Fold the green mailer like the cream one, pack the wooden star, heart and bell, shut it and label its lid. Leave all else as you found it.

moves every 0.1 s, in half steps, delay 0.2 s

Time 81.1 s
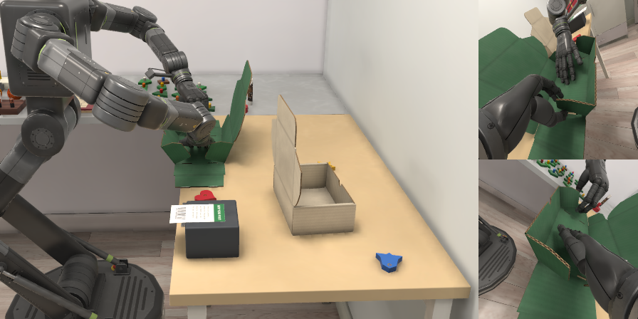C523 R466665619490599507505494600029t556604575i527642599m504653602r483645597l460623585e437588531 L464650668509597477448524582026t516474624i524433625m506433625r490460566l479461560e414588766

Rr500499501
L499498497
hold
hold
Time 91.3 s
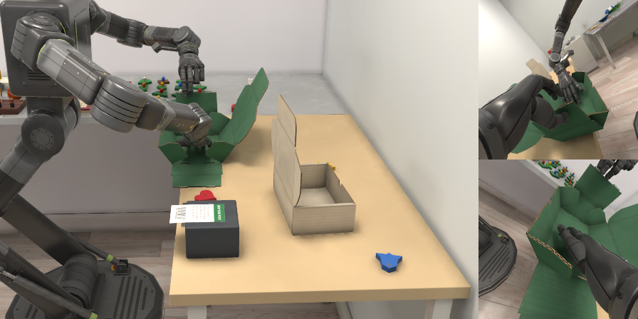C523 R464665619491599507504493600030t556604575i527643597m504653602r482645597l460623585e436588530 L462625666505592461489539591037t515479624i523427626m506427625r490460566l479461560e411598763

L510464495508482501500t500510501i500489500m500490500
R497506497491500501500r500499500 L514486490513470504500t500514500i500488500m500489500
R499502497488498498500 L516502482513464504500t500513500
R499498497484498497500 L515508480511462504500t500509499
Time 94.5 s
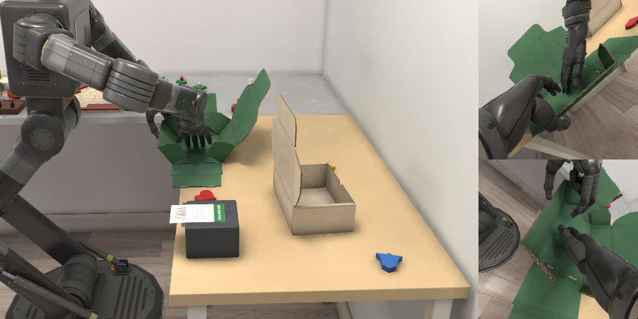C523 R465660619501599487502513599030t556604575i527643597m504653603r483644597l460623585e442579534 L448649649532595494407533518063t515492624i523414626m506415625r490460566l479461560e413629734

Rm501493508
hold
Rm501491508 Lt500501500i500499500m500498500
Rm501489511 L508496507501498504500
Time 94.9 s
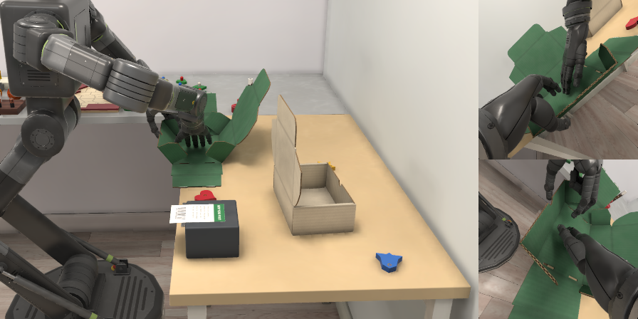C523 R465660619501599487502513599029t556604575i527643597m504653603r483644597l460623585e442579534 L448648650532595494407533518063t515492624i523414626m506415625r490460566l479461560e413629734

Rm501490509 L519492512503494511500t500502500i500499500
Rm501494505 L532486517503494518500t500502500i500498500m500498500
L542482513502498520500
L546480513503500518500t499504500i500496500m500496500
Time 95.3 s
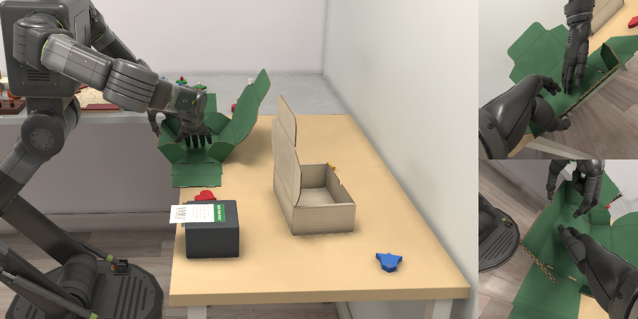C523 R465660619501599487502513599029t556604575i527643597m504652603r483644597l460623585e442579534 L450648651529596495406530517065t515493624i523413626m506413625r490460566l479461560e414629734

Rm501493507 L542484512503500516500t499502500i500498500m500498500
L535496509503496522500t499505500i500495500m500495500e529478495
L529506507504494533500t499503500i500498500m500498500
Rm502492508 L519512506505490537500t498506500i500495500m500494500
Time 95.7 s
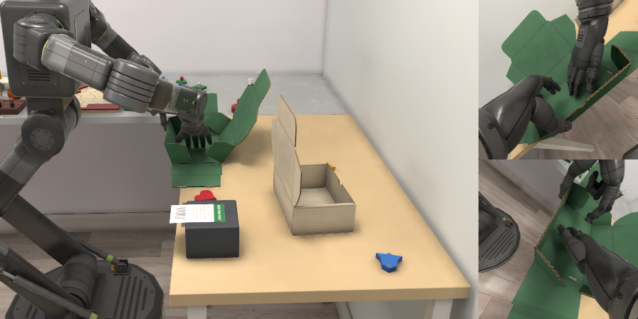C523 R465660619500599487502513599030t556604575i527643597m504653601r483644597l460623585e442579534 L457645653518598497403518516073t516498624i524410626m506410625r490460566l479461560e419625735

L512514508505490535500t498503500i500497500m500497500
L506514508504492533500t498505500i500494500m500494500
Rm503492509 L503514505503496530500i500497500m500497500
L501514503503500528500t499503500i500495500m500495500
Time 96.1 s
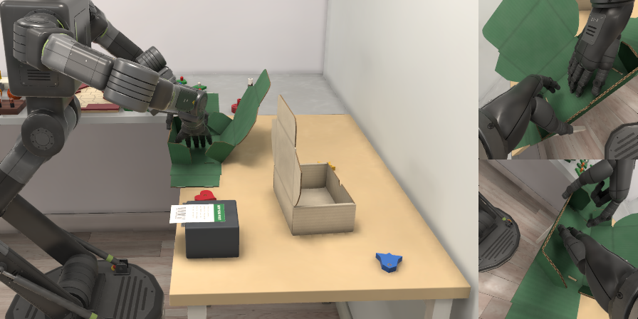C523 R465660619500599487502513599029t556604575i527643597m503653601r483644597l460623585e442579535 L461648655493600501401493510087t515507624i524404626m506404626r490460566l479461560e425623731

L500516500504500527500m500496500
Rm504493508 L500516500503500524500
L497516501501500523500t499496502
L497518501500502519500t499494502
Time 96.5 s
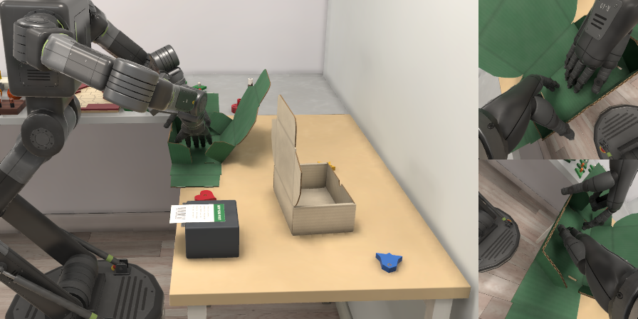C523 R465660619500599487502513599030t556604575i527643597m503653602r483644597l460623585e442579534 L460650655476597502403476509096t515514622i524398626m506399626r490460566l479461560e427622728

Rm504494507 L496522501500500513500t500493502
R496496499m504493507 L497520501501500504500t500490503
R496482499m504492508 Lt501494502i500499500
R498472493504498506500m504491508 Lt501492503i500502501m500503501r500500499l500500499
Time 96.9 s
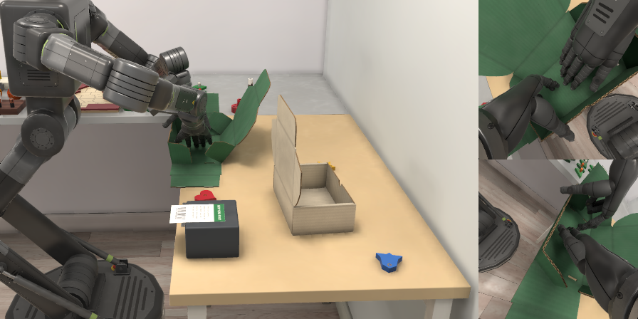C523 R465660619500599487502513599030t556604575i527643597m504654602r483644597l460623585e442579534 L459652655464593503407463509096t514515622i524398626m506399625r490460566l479461560e427623726

R502468486520498511500m502495505 L495514503501500503500t501489503i500504501m500504501r500500497l500500497
R509468478532498512500m499504496 Ll501500497
R514470477537500514500m497507493 Lt501487504i500503501m500505501r500500497
R516474476537500514500m497506493 Lt501493502i500501500m500502501r500500497l501499498
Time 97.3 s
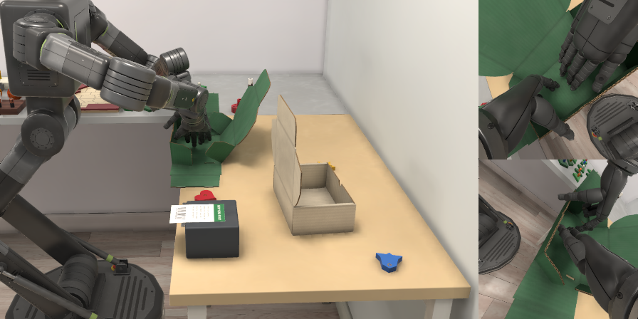C523 R465656618497600491501509600026t556604575i527643597m508645610r483644597l460623585e440578532 L460652655464593503407464509096t514513623i524400626m506400625r490460565l479461558e427623726

R519478475537500514500 Lt501497501i500499500m500499500l500500498
R521480473537500514500 Lt501501500m500497500r500500497l500500498
R524484472537500514500 Lt501502500i500497499m500496500r500499498l500499498
R526490473537500514500 Lt501502500i500497499m500496500r500498500l500499500
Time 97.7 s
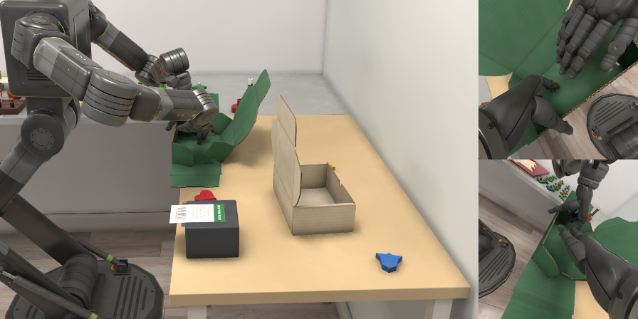C523 R467651614488598515501485599029t555604575i527643597m505653602r483644597l460623585e432584525 L459652655464593503407464509088t514506625i523402627m506404626r490460561l479460555e427623726

R530498472537500514500e492536506 L497512503i500496499m500496500r500499502l500500501
R533510475536500512500e499546516 Lt501500500l500501502
R535522477534500511500e502558528 Lm500495500r500500502l500501502
R523522486523500507500e500550525 Lt500501500r500500502l501501502
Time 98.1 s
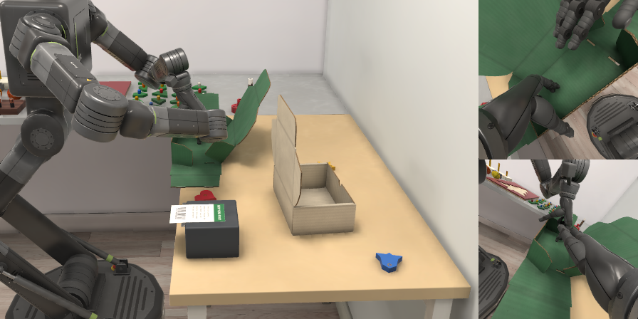C523 R472649609479588542504458591029t555604575i527643597m504653602r483644597l460623585e427593524 L459652655465593503407464509093t515510624i523401626m506403626r490459561l478460555e427623726

R513514494 Lr500500502
R504502501 Ll500500501
Lt500496501i501498499m501497500l500500501
Lt500491502i500501500m501500500r500500499l500499499
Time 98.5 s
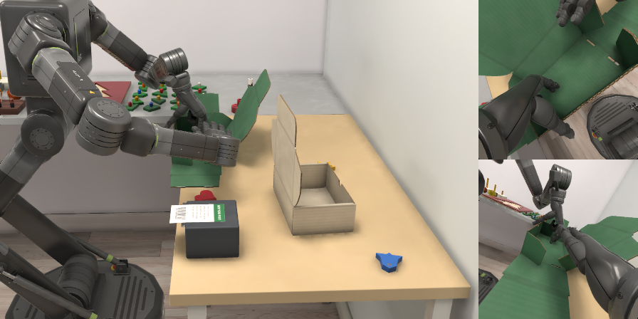C523 R476652606475581553506446584029t555604575i527643597m504653602r483644597l460623585e427599527 L459652655465594503407465509096t515512623i523401626m506403626r490459563l479461557e427623726

R499500502500500500500 Lt500491502r500500497l501499498
Lt500496501i500499500m500499500
Lt500494502i500504500m500504500r500500497l500500498
Lt500495502m500503500l500500498
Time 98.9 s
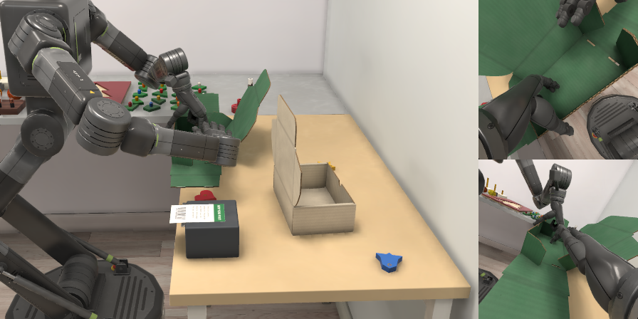C523 R476652606475581553506446584029t555604575i527643597m504653602r483644597l460623585e427599527 L459652655465594503407465509089t515506624i523401626m507403625r490459562l479460556e427623726

R497504501500502500500 Lt500497501i500502500m500502500r499499499
R489516501500506500500e483512493 Lt500498501i500502500m500499500
R481524500501506498500e471524491 Lr500500502l500500501
R472520502500502494500e466528489 Lt500498501l500500502
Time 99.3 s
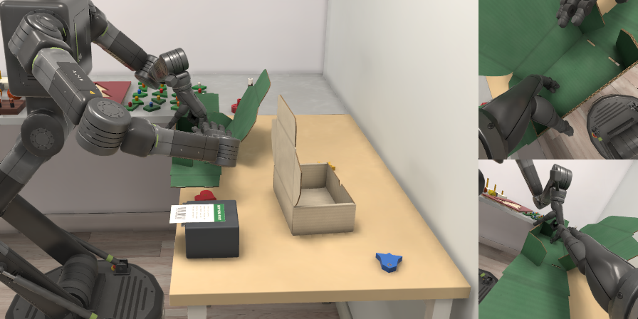C523 R476652606476581553507446584029t555604575i527643597m504653602r483644597l460623585e426600527 L459652655465593503407464509090t515508624i523401626m506406625r490459560l479460554e427623726

R470514503501500490500e466522489 Li500501500m500499500r500501503l500501503
R470510503500498487500
R472512503500498485500 Lt500499500m500499500r500500502
R473516504500496481500 Ll501500501
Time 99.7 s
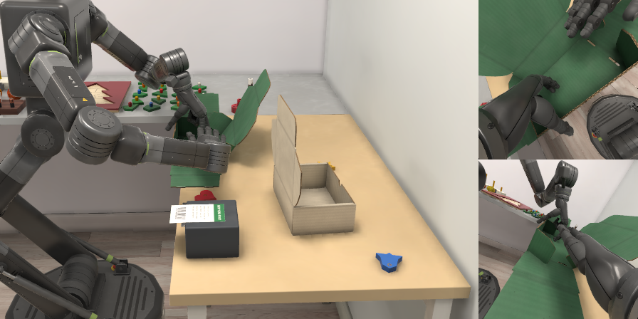C523 R472656606479582554506446584029t555604575i527643597m504653602r483644597l460623585e421604525 L460652655465594503407465509090t515508624i523401625m506405625r490459562l478460556e427623726

R476520503500494479500 Lr500500501
R480522502500494479500l500499501 Lr500500501
R487518502501496484500 Ll500500501
R493512502500498487500
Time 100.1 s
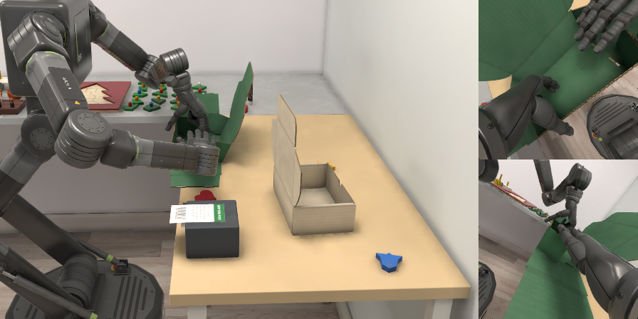C523 R467659607489583554497445584029t555604575i527643597m504653602r483644597l460623584e416605523 L460653655465594503407465509090t515508624i523401625m506404625r490459564l479461558e427623726

R497506501
Lr500500501
hold
hold
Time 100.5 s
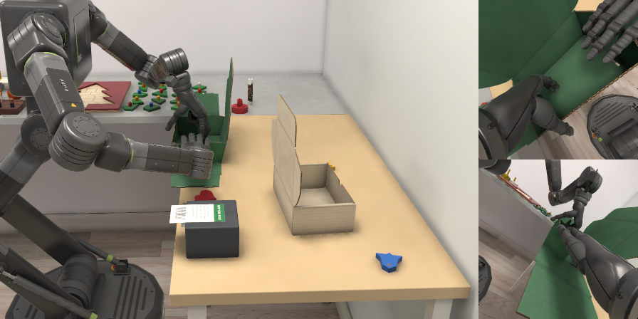C523 R465662607495584554491446583029t555604575i527643597m504653602r483644597l460623585e415606522 L460653655465594503407465509090t515508624i523401625m506404625r490459564l479461559e427623726

R499502502
R497506503l501499501
R497510503
R497508503
R499506502l500498502
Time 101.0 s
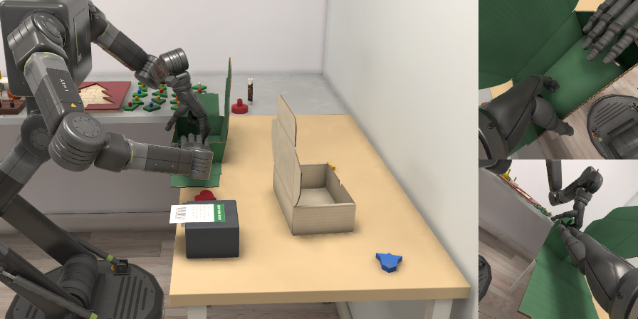C523 R465662607495584554491445583029t555604575i527643597m504653602r483644597l461623585e414606522 L459653655465594503407465509090t515508624i523401625m506404625r490459565l479461559e427623726

Rl499499502
hold
hold
Rl498498502
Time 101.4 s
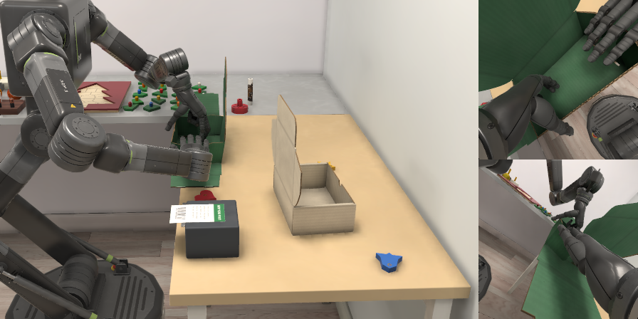C523 R465663607495584555491445583029t555604575i526644597m504653602r483644597l461623585e414606523 L459653655465594503407465509090t515508624i523401625m506404625r490459565l479461559e427623726

Rl498499501
Rl498498502
R497506501498500506500i501500500l498498502
R496506501498500512500
R493506502497500516500l498498503
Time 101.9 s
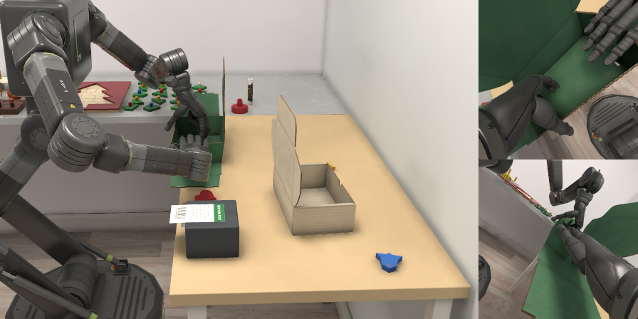C523 R465663607495584555491445583029t555604575i526644597m504653602r483644597l461624584e414606522 L459653655465594503407465509091t515508624i523401625m506404625r490459565l479461559e427623726

R495506503497500516500i501499501
R497506503498500512500
R501508503497500510500i499500500l498497503
hold
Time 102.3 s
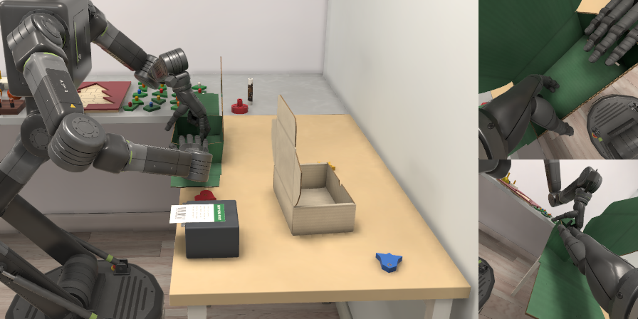C523 R463662607491583555493445583029t555604575i527644597m504653602r483644597l460625583e414606523 L459653655465594503407465509091t515508624i523400625m506404625r490459565l479461559e427623726

hold
Rl498496504
L497510503t500500501m500499500
Rl497496504 L497506503t500501500i500498500m500496500
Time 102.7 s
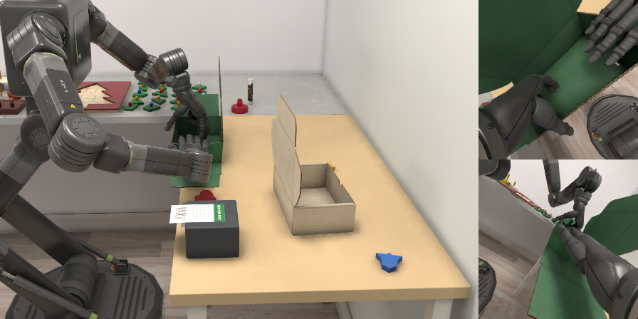C523 R463662607489583555494445583029t555604575i526644597m504653602r483644597l461623584e414607523 L459653655465594503407465509091t515508624i523400625m506404625r490459565l479461559e427623726

L497502503t500503499m500492500l500500501
Ri501500500 L499498504t500503499i500496500m500491500r500501501
L499488502m500491500e512488502
L497472501i500497500m500490500e523474507
Ri500499502 L501446504500504500500t500491501i500508501m500507500e539450517
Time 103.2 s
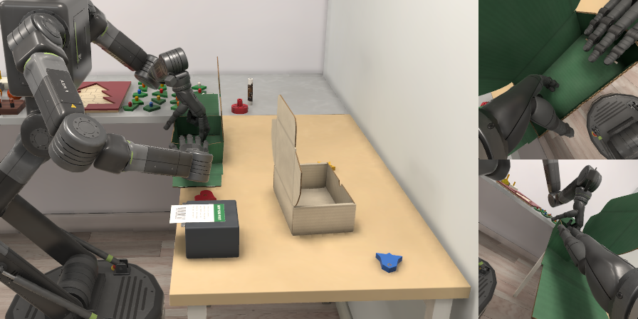C523 R463663607489583555494445583030t555604575i527644596m504653602r483644597l459622586e415607523 L459652655464593503407463509096t515511623i523396625m506399626r490460566l478461559e428622726

Rl499498502 L503418511499514497500t500485501i500512501m500513500e553418532
L509406518497526495500t500485501i500510500e553398544
Ri500499502l499499501 L512416523497534495500t500488500i501505498m500509499e540396551
Ri500498502 L511438525497540495500t500487500i501507499m500512500e517426545
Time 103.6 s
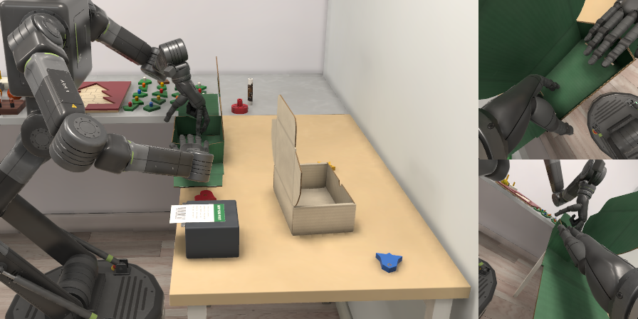C523 R463662607489583555495444583031t555604575i527646594m504653602r483644597l459621587e415607523 L459643655464593504408464512086t515503624i523403627m506402626r490460566l478461560e434614729

Ri500497503 L510454526496542494500t500493500i500511500m500512500
Ri500496504l500500501 L512462529496542494500t500495500i500512500m500511500
R497510501i500498502 L513466531497542495500t500497500i500505500m500505500
Ri500498502l500499501 L510472533497542495500t500497500i500504500m500503500
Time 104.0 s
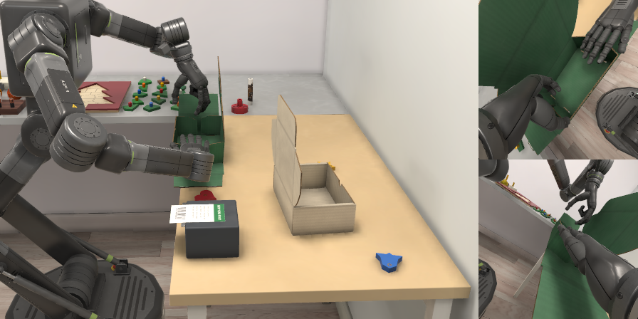C523 R464662607488583555495444583030t555604575i526645596m504653602r483644597l459621586e415607523 L461630660470595511412468534058t515488624i524414625m506416625r490460566l478461560e438599738

Ri501499500l499497503 L509476537497542495500t500496500m500502500
Rl498499501 L507478542497542495500t499500500m500501500
Ri502500499 L508478547499542497500t500496500i500503500m500503500
Ri502500499 L506480552499542497500t500501500i500499500m499500500
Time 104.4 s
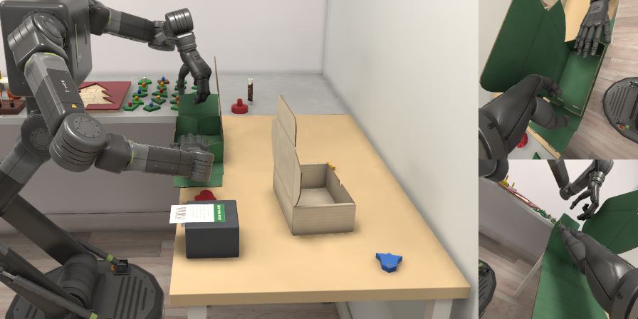C523 R464662607488583555495444583029t555604575i526642599m504653602r483644597l462622587e415606523 L463625666477596517424472558048t515485624i524422625m506422625r490460566l478461560e435595745

Ri502500498l498499499 L506484559496542499500i500499500m500499500e461494542
Ri502501497l498497503 L503488564493542496500t500501500m500499500
Ri502502496l498499500 L501494568489542494500
Ri502502495l497499499 L499498569485540493500
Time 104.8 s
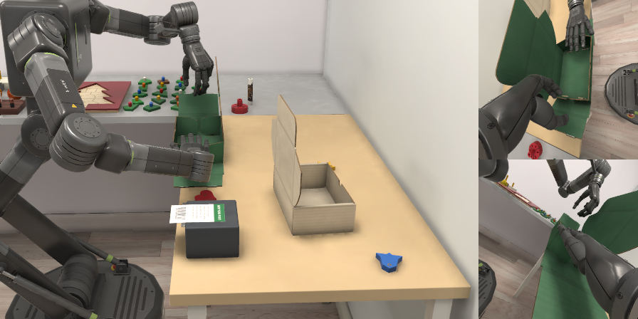C523 R464662607488583555495444583029t555604575i526643598m504653602r483644597l461623585e415606523 L465621676484597521442474577047t515484624i524422626m506422625r490460566l478461560e429592753

Ri501502495l497500498 L499504569481536494500
Ri501502495l497500498 L499508567477532493500
Ri501503494l497500497 L498512565471530491500
Ri501503494l497500496 L497516560468526490500
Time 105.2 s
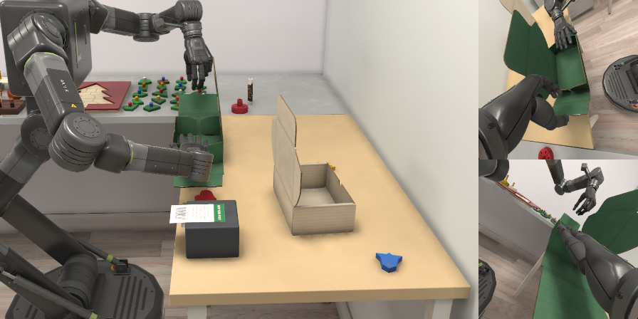C523 R463662607489583555495444583030t555604575i528645595m504653602r483644597l461622586e415606523 L465620688493599515463484591047t515484624i524422625m506422625r490460566l478461560e417591763

Ri501502495l498499498 L499518556466524489500
Ri500502494l499501498 L498522552466522489500
Rl500501499 L497526547466520489500
Ri500501496 L496534545463520490500
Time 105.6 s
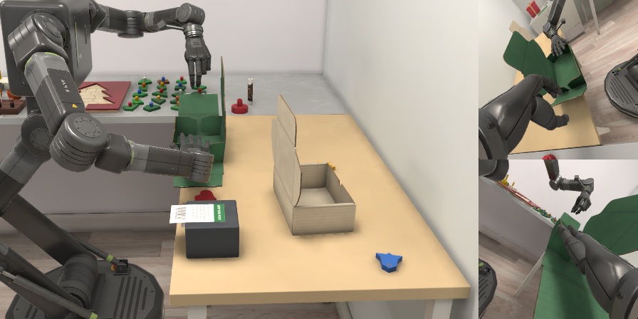C523 R464663607488583555495445583032t555604575i528649590m504653602r483644597l458622583e415607523 L464624700501600493481508598047t515484624i524422625m506422625r490460566l478461560e399590772

Ri500499499l501500501 L497540543463518490500
Ri499496507m500499501l501499502 L498554537463516490500
Ri499496508l501499503 L499574529467514491500
Ri499497507m500499502 L499576516475512494500
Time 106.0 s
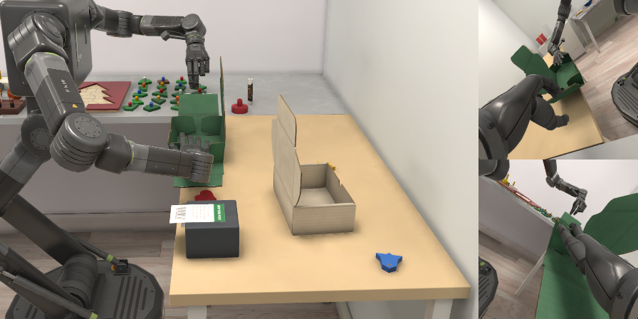C523 R463663607488583554495445583032t556604575i528649586m504653602r483644597l459624581e415607523 L464630708506595469494532595047t515484624i524422625m506422625r490460566l478461560e392592773

Ri500497505m500501500l500499503 L500550506487508496500
Rl500498503 L500516500
Rt499501499i500496505l500498502
Ri500496505l500498502
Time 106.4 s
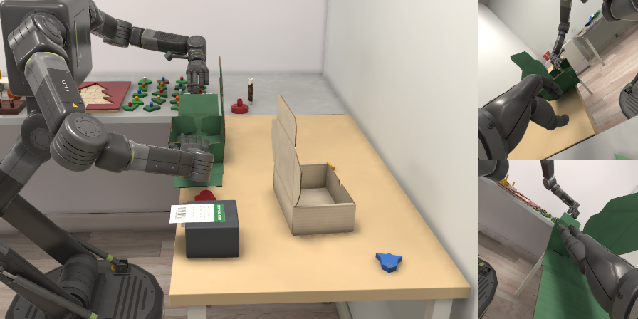C523 R464662607488583554495445583032t556604575i527647592m504653602r483644597l460625583e415607523 L464641710507589454502546589047t515484624i524422625m506422625r490460566l478461560e391599770

Ri500496505l499498502
Ri500496506 L501500498500498500500
R500510500498500499500i501496506l499498503 L497508484494496500500
R500512500499500497500i501494508 L494514467487496500500t500501500i500499500m500499500e495512496
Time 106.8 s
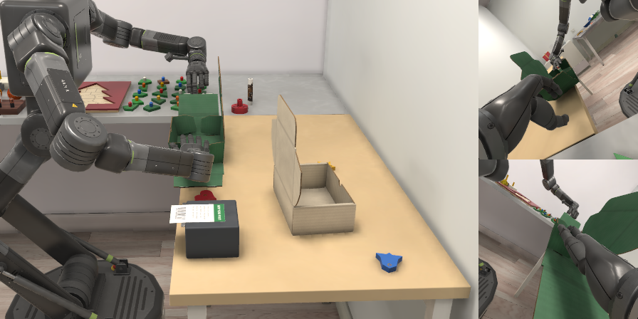C523 R463662607488583555495445583030t556604574i526645594m504653602r483644597l460623585e415607523 L464641710507589455502545589047t515484624i524422625m506422625r490460566l478461560e391598771

R499516502497500497500i501495506 L499506449485498500500
R497520501497500497500i502495506l499499501 L506490441485500500500
Ri502494507l499498501 L511472434484500499500
Rt500500501i503494507 L509464427484500499500
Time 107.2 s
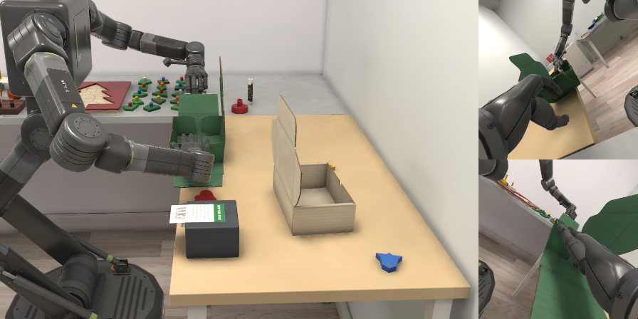C523 R465662607490582556495444583030t555604574i525645595m504653602r483644597l460622586e415607523 L463643704508585449501551586048t515485624i524422625m506421625r490460566l478461560e392602769

Rl499499500 L504466422484502499500
L502474423485502500500
R493518502494498498500t501500500i504494506 L501484446489500501500
Rt500500499l500501500
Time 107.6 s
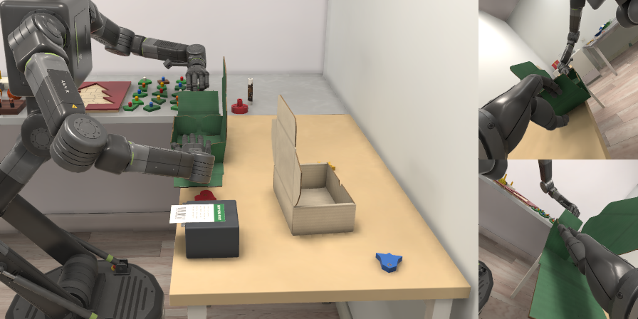C523 R465662607490582556495443582030t556604575i525644596m504653602r483644597l460622586e415607523 L465637689508580440502560580048t515485624i524421625m506421625r490460566l478461560e395607765

Rt500500499i504494506l500501500
Rt497501500i504495504l500500501
Rt494502501i504496503l500498502
Rt498501501i504496502
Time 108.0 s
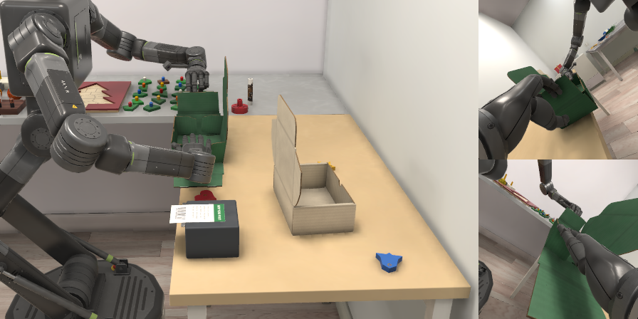C523 R465662607490582556495443582029t557603574i526642599m504653602r483644597l460624584e415607523 L465635684508578437501563578048t515485624i524421625m506421625r490460566l478461560e395608765

Rt501500500i504497501
R491518503494498500500i504498500
R491516503495498503500i502498500l499498503
R493514502494500504500t501499500i501498500
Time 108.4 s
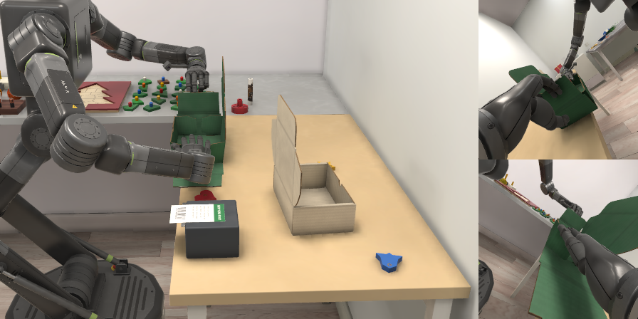C523 R465663607490582556494443582028t556604574i528641599m504653602r483644597l461623585e415607523 L465635684508578437501563578048t515485624i524421625m506421625r490460566l478461560e395608765

R493514502496500505500i500499501l498498503
R496514501t499500500l497498502
Ri499499502l497497503
Ri499498503l497495506
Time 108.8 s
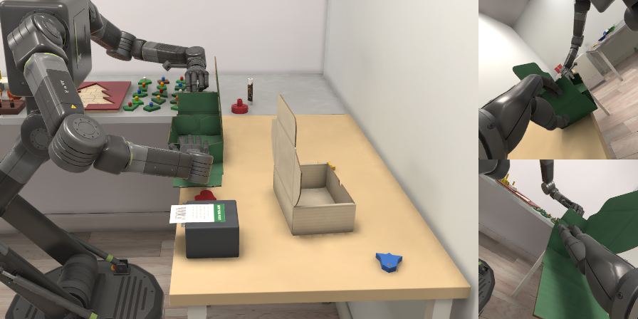C523 R464663607490583556494444582029t556604574i529641596m504653602r483644597l462624584e414607523 L464635684508578437501563578048t515485624i524421625m506421625r490460566l478461560e395608765

Rl497497502
R499516502494500506500
Ri500498504l497499500
hold
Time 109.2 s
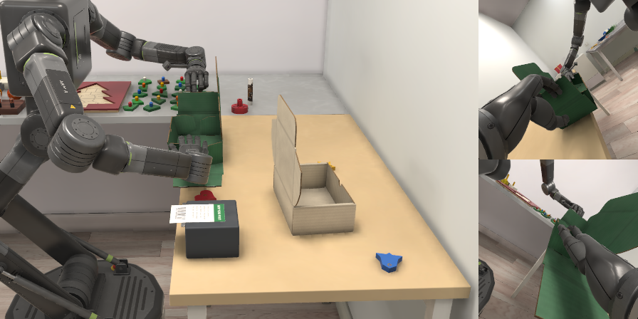C523 R463663607490582556494444582029t555604574i527643595m504653602r483644597l460622587e414607523 L464635684508578437501563578048t515485624i524421625m506421625r490460566l478461560e395608765

Rl498498502
Ri500497505l498498502
Ri501496505
R499514502i501495507
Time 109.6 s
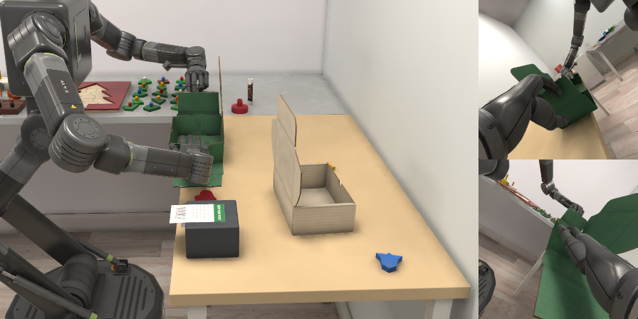C523 R464663607489582555495444583030t555604574i527645594m504653602r483644597l460622585e414607523 L465635684508578437501563578048t515485624i524421625m506421625r490460566l478461560e395608765

R501514503i501494507l499498502
R501514503i502494507
Ri502496505
Rt501500500i502496505l499498503
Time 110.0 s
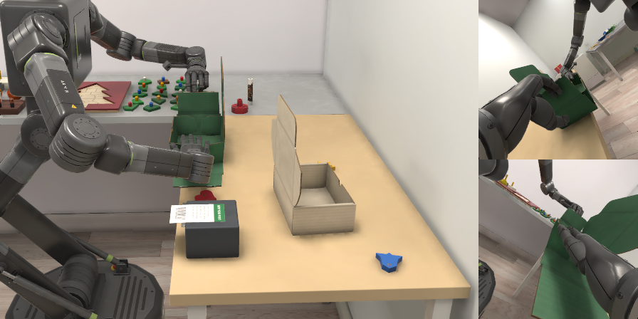C523 R464662607489582556495444582030t555604574i526644596m504653602r483644597l460622585e415607523 L465635684508578437501563578048t515485624i524421625m506421625r490460566l478461560e395608765

Ri502496505
Rt499500500i501493507l499498502
R497518501t499500500i501492508l498498502
Ri501494506 L504500495
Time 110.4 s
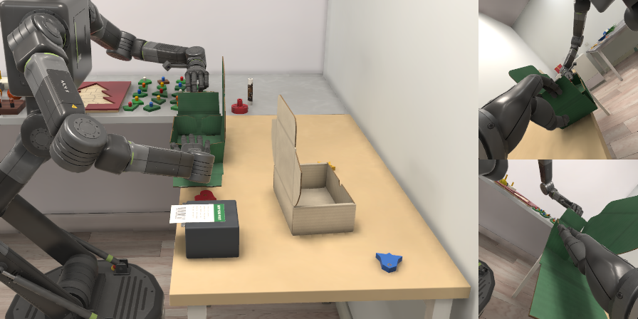C523 R464662607489582556495444582030t556604574i527644597m504653602r483644597l460623586e415607523 L465635684508578437501563578048t515485624i524421625m506421625r490460566l478461560e395608765

Ri502498502l498499501 L505496472494502500500e513508492
L506496449490504499500
Ri502499501 L506504437490502499500
Ri502500500 L505516439t500498500i500502500m500502500
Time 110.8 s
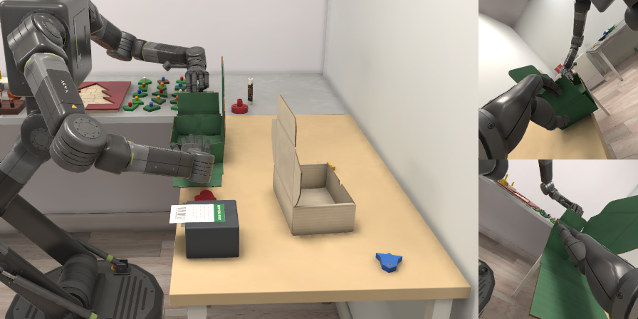C523 R464662607489582556495444582028t556604574i526640600m504653602r483644597l460623585e415607523 L465635683508577437501563577048t515485624i524421625m506421625r490460566l478461560e396609764

L506528449494500504500t500495500r500500499
Ri501500500 L505534459496500507500t501490499i500504500m500505499r500500498l501500498
Rl498497503 L505530472508500507500t501482497i499507499m500508498r500500497l501500497
L504520482524500504500t501482496i499509499m500510498r500500497
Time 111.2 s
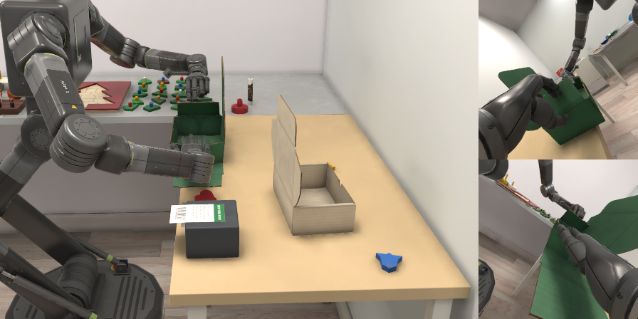C523 R464663607490582556495444583029t556604574i527643598m504653602r483644597l460624584e415607523 L466637672507574433502567574044t515483624i524424625m506423625r490460566l478461560e400614759

L502514486535500501500t500505501i500501500m500499501r500500502l500500502
L501512484539498502500t499505501m500497501
L501512484539498502500t499508502m500495502r500500502l500500502e537460510
L502510488539498502500r500499501
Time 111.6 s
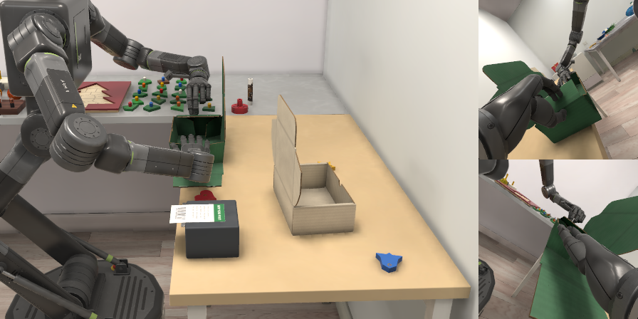C523 R464662607490583555495444583030t556604574i527644596m504653602r483644597l460623585e415607523 L466642669505583444500556583032t515475624i523428625m506430624r490460565l479461558e405612758

Ri500497503l498497503 L501512490540498500500
L501514492537498502500i500501500
Ri500498503 L501514496527500500500m500498502
Rl498497503 Lt500498500
